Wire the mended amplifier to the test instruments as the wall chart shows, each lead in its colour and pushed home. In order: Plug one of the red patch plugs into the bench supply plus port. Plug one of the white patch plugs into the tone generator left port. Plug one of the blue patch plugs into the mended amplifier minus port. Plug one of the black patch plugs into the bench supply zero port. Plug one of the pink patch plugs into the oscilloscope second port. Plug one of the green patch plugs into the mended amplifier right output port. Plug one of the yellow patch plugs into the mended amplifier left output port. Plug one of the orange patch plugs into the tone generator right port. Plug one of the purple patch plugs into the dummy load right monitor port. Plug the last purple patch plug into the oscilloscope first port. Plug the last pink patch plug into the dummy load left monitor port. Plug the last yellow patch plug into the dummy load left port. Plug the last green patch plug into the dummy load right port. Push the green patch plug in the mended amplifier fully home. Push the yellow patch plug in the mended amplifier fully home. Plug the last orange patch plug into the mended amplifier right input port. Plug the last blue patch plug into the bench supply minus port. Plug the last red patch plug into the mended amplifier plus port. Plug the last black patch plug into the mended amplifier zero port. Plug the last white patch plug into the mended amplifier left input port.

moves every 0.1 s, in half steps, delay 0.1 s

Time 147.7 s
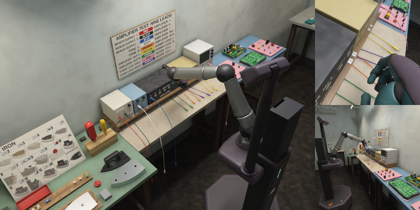C541 R516792633478597514573507568008t517530606i518564608m506543574r490540566l479539560e576713555

R513520492480480486500e495506509
R515524490476474485500e493508509
R517528488472470484500e493508511
R518528486469466482500e494510515
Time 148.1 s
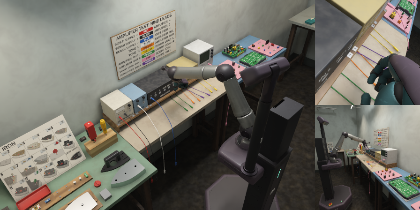C541 R518796631485599501566509575008t517530606i518564608m506543574r490540566l479539560e576714556

R520530483465462480500e496510519
R522530483463458481500e497512521
R524532481459454483500e497514523
R523532479458450485500e497514523
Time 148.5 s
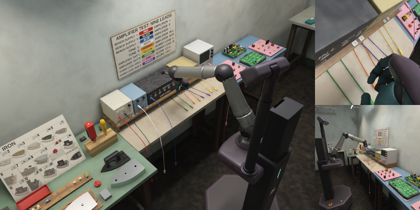C541 R521800628496598483553516583008t517530606i518564608m506543574r490540566l479539560e575715559

R523530479454446488500e497514525
R523528477452442490500e497516527
R525526477451438492500e498518529
R525524477451434496500e500518528
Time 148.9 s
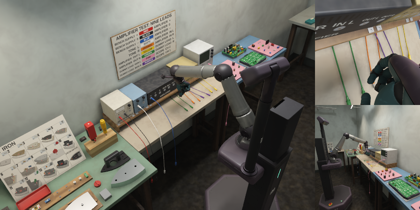C541 R525805624512591461531534589008t517530606i518564608m506543574r490540566l479539560e575717562

R525522479452430500500e500518528
R524520481450428504500e500518530
R524518485451426508500e500520530
R523516487453426514500e502520530
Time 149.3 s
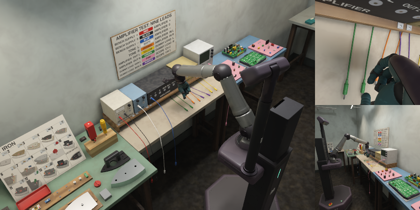C541 R529808620530579446500557582008t517530606i518564608m506543574r490540566l479539560e575719566

R523514489454426518500e504520530
R521512493457424524500e504520530
R520514495459424527500e504522530
R518512500462426531500e506522529
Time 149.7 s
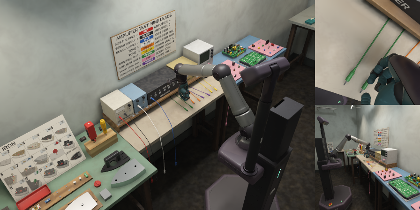C541 R533810618547567443465573558008t517530606i518564608m506543574r490540566l479539560e575722571

R516512502466426535500e506522529
R517512504469428538500e508520529
R513512506473430540500e508520527
R511512509475434542500e508520527
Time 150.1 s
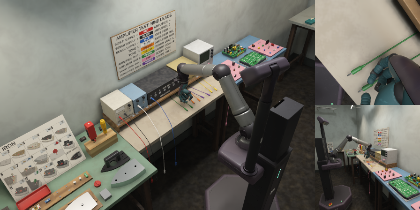C541 R536812618557566451436573523008t517530606i518564608m506543574r490540566l479539560e576725575

R509512511479438543500e507520525
R507512511482442545500e507518523
R506512513486444544500e507518523
R504510514489448542500e507518521
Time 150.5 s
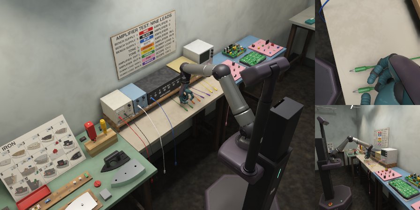C541 R537815621557574463419557489008t517530606i518564608m506543574r490540566l479539560e577728579

R502510514491452541500e507516519
R502510512493458539500e507516519
R500508512495462537500e506514517
R499506510496466533500e506514515
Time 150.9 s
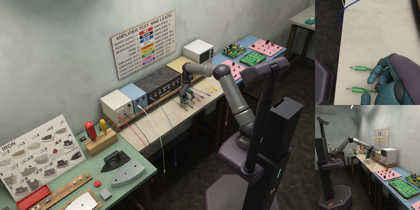C541 R537817623548583472414537464008t517530606i518564608m506543574r490540566l479539560e578730582

R499506510498472529500e504512514
R499506508499476524500e505510509
R499504506501482520500e503508508
R501502504500486516500
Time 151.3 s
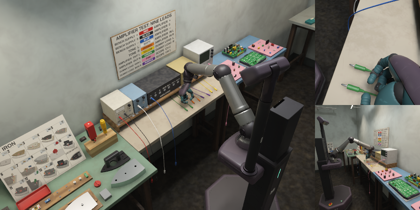C541 R536818625537590478417522449008t517530606i518564608m506543574r490540566l479539560e579732584

R501500504500490512500
hold
hold
hold
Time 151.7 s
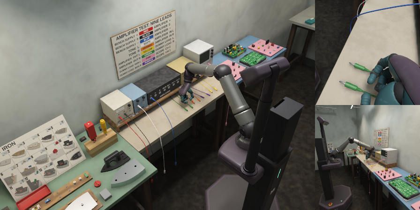C541 R536819626532593480419516443008t517530606i518564608m506543574r490540566l479539560e580733585

hold
R508508485
R514516472
R519524463
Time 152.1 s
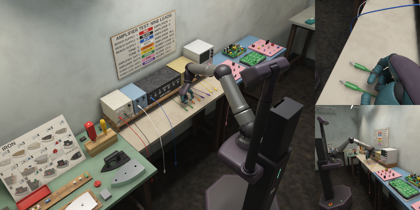C541 R537820625532593480419515443008t517530606i518564608m506543574r490540566l479539560e581732584

R520526465
R515526474
R510526485
R505524491
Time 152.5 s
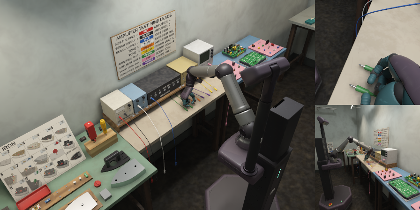C541 R539824620532593480419515443008t517530606i518564608m506543574r490540566l479539560e582730583

R503522496
hold
hold
hold
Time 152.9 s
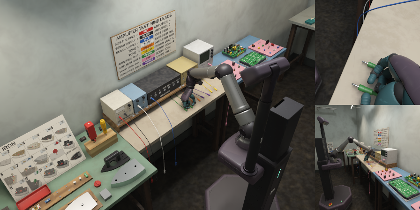C541 R539827620532593480419515443008t517530606i518564607m506543574r490540566l479539560e581731584

Rt500505500i500496500
hold
Ri500496501
Ri500496501
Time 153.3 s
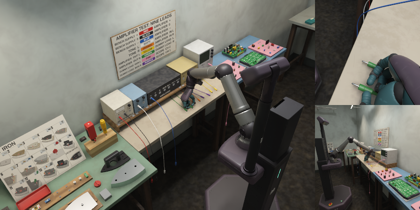C541 R539827620531593480419515443002t517534606i518560607m506543574r490540566l479539560e581731584

Rt500496500i500496500
Ri501495500
Ri501495500
Ri500495500
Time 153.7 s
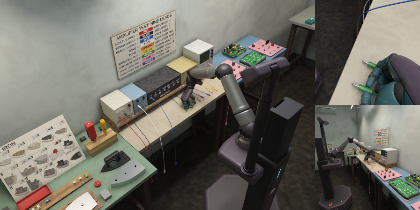C541 R539827620532593480419515443002t517532606i519555608m506543574r490540566l479539560e581731584

Rt500502500i500499500
Rt500505499i500498498m500500498r500501498l500501498
Rm500500497r500500497l501500497
Ri501497498m500500497r500500497l501500497
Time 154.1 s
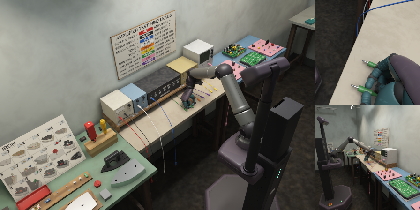C541 R539827620532593480419515443000t517534606i519554608m506543572r490540564l479539558e582731584

Rm500500497r500500497l501500497
Ri501495498m500500497r500500497
Ri500496498m500500497l500501498
Rr500501498
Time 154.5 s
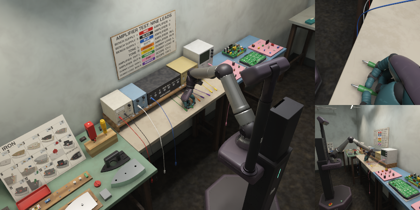C541 R539827620532593480419515443000t518534606i519554608m507543569r490540561l479539555e582731584

Ri501495497m500501498l500501499
Ri501496498m500501498r500501498l500501499
R498488496i501495497l500501499
R493466493i501496498r500501499
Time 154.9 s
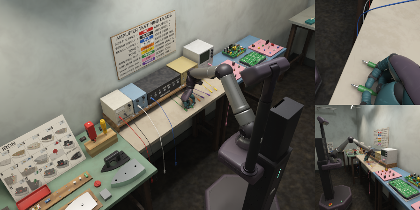C541 R539827620532593480419515443000t518534606i519554608m507544566r490541559l479541554e581731584

R480444482500500502500
R464426472499500506500m500500501l500499500
R446416461497500508500
R429410451497500510500r500500501e491466459
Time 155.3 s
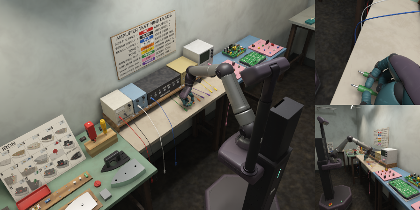C541 R534817616530593480419513443000t518534607i519554609m507544566r490542559l478540553e582726580

R420404442497502510500
R419400438497504510500
R432392440497508510500
R446384444499514508500
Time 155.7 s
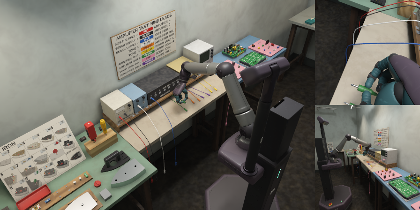C541 R522802607524595478417508444000t518534606i519554609m507544567r490542559l478540553e581720572

R465376448501520506500
R482368452502528504500
R494366454504534501500
R501366458506538501500
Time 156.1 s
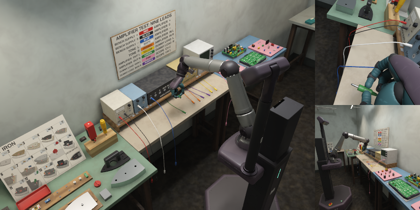C541 R517785601519595477412507454000t518534606i519554609m507544567r490542560l478540553e584714565

R501372458506542501500
R501378460504546501500
R499386460504548501500
R495390460504550499500
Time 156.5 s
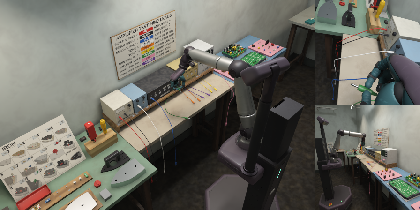C541 R516763593513596476403507478000t518534606i519554609m507544567r490542560l478540553e593704549

R495394458504550499500
R495396460504552499500
R495398458504552501500
R495398460504552501500
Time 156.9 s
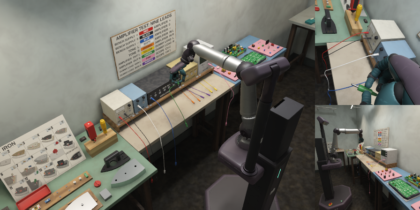C541 R515747587506597475401508506000t518534606i519554609m507544567r490542560l478540553e600700537

R495396460504552501500
R497396460504552499500
R501392458504552499500
R506386457502552502500i500495497m500500499r499500499
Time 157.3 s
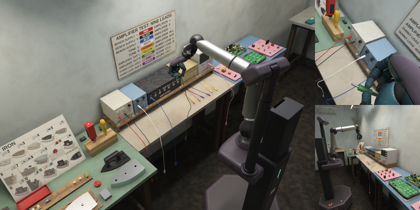C541 R514733582500597476405508530000t518534606i519554609m507544567r490542560l478540553e604699531

R514378456498552502500t501503498i501494496r499501498l500501499
R525372456497552504500m500500498
R531368456495552505500t500504498i501493496m500501498r500501498l500501498
R534364455493552505500t500505497i501493495m500501498
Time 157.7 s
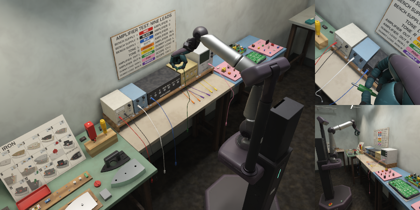C541 R515714575493597477417507556000t518534607i519554608m507544565r490543558l478541552e608699526

R537370459491552505500
R539382463491552505500m500500499r500500499
R539414475490550503500
R539454489490550501500
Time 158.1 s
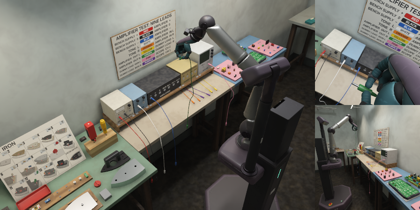C541 R520695569483596476436508576000t518534607i519554608m507545563r490543556l478542551e609699525

R538508511488550500500
R538556529488550498500t500504498i501494496
R540592543488550498500t500502499i501496498
R541614551487550496500t500501499m500499502r500500501l501500501
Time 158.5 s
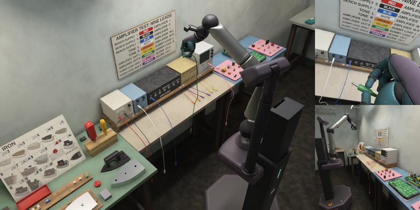C541 R526696570477594476459513590000t518534607i519554608m507545563r490543556l478542551e611699524

R540624557490550497500i501496497r500500502l501499502
R541626563492550497500t500502499i501495497
R541626567496550497500i501494496
R542624571498550498500t499503498m500501499r500500499l500501499
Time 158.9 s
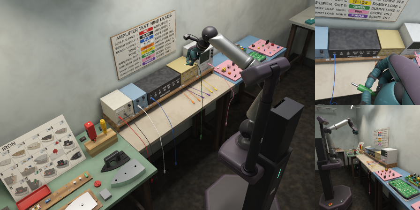C541 R531715579472593477484519597000t518534607i519554608m507544565r490543558l479541553e618699518

R542622573502550498500t500504498i501493496r500500498
R542620573502548500500t500505497i501493495m500501498
R540620575504548499500l500500499
R538620576504548499500i501493496r500501499
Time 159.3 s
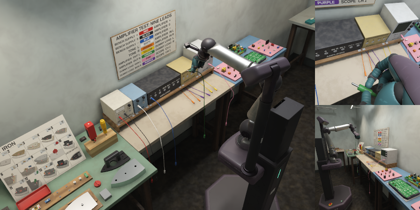C541 R537734591467593485511519598001t518534607i519554608m507545563r490543557l478542552e620699515

R534620574506550499500
R528620573508550499500
R517622572510550499500
R509622571512548498500
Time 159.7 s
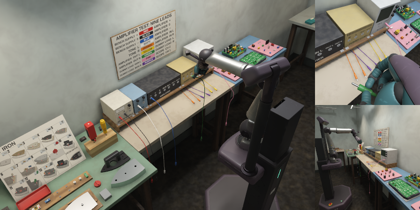C541 R541753603465594497536517592001t518534607i519554608m507545563r490543556l478542551e617699517

R501620570512546498500
R493616569512544500500
R485612569512540502500
R478608565514534502500
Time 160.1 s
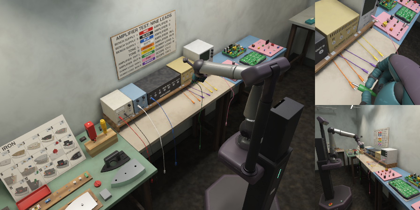C541 R541774617467593512560511579001t518534607i519554608m507545563r490543556l478542551e606699529

R472602566512528502500
R464596565512524502500
R462588567510520503500e410532570
R461580572506516503500t499504498i501494496
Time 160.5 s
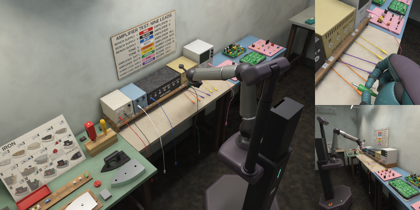C541 R535790628468592523571507570001t518534607i519554608m507545563r490543556l478542551e593702541

R470566577504512503500i501493496
R485554583502508502500i502492495
R497536569500506502500t500505497
R502520544t499503498i501495496
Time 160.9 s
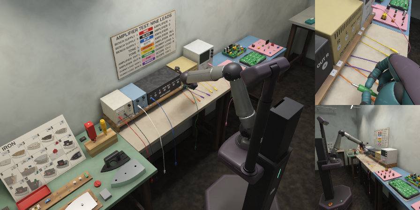C541 R531798639469591526574506567000t518534607i519554608m507545563r490543556l478542551e584707549

Rt499501499i499497497m500499501r500499501l501500501
Ri500496497m500499502r500499502l501500502
R502500502m500499503l501499502
Rr500499502
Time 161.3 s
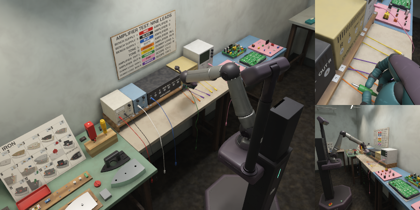C541 R531800642469591526575507566000t517534606i519554608m507544565r490542558l479541553e582709552

hold
hold
hold
R490496515493504493500t500501499i501495497m500500501l500500501
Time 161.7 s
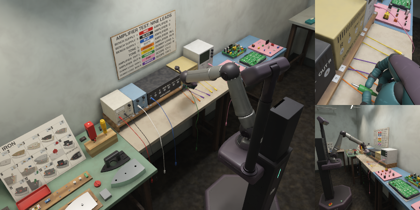C541 R532800643469591526575507566000t517534606i519554608m507544566r490542559l479540553e581709552

R478496531484508488500t500502499
R466496545477510481500i501494497m500500499r500501499l500501500
R464498547475510481500l500501499
R474496534480508486500t500503498i501494496m500501498r500501498l500501498
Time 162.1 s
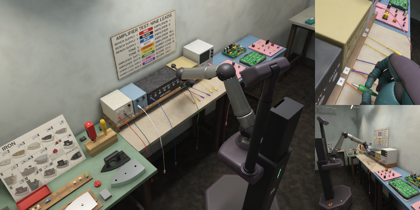C541 R527800648477596519578507562000t517534607i519554608m507544565r490542559l478541553e575715560

Rt500504498i501493496m500501498
Rt500505497i501492495r499500498
R500498500t500502499i501495497l500500499
hold
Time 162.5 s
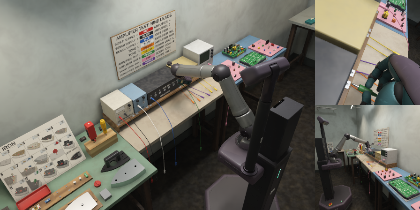C541 R526800650481597514580507560000t517534607i519554608m507545564r490542557l478542551e573719564

Rl501500500
Rm500500501r500500501
R500498502
R495500507
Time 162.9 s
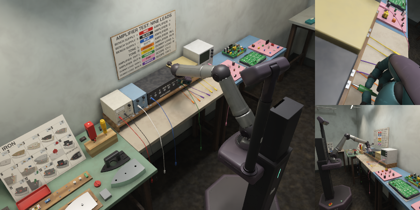C541 R526800650481597514580507560000t517534607i519554608m507545564r490542557l478542551e573719564

R491500511
R489500511
R491498509
R493496509
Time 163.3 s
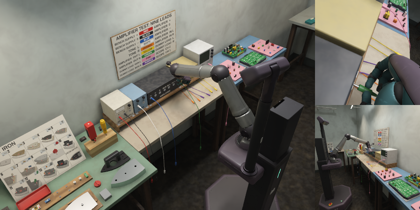C541 R524800652481597514580507560000t517534607i519554608m507545564r490542557l479542552e571720565

R497496506
R499496504
Ri501494496
R500498502t500504498m500500499r500500499
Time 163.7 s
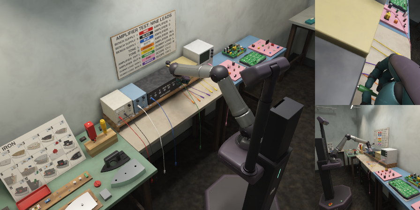C541 R523800653481597514580507560000t517534607i519554608m507545564r490542557l479542552e571721566

Ri502493495
Rt501505497i502492494r500501499
Rt501506497i502491494m500500499
Rt501508496i501490493
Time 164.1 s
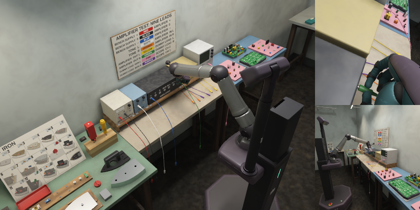C541 R523800653481597514580507560000t517534607i520554608m507545563r490543556l479542551e571721566

R496496502t502514492i501485489m500500501
R492494503t503519488i501481484m500500501
R491496505t504517490i503482486m499500500
R489496509t504520488i504479484m500500499
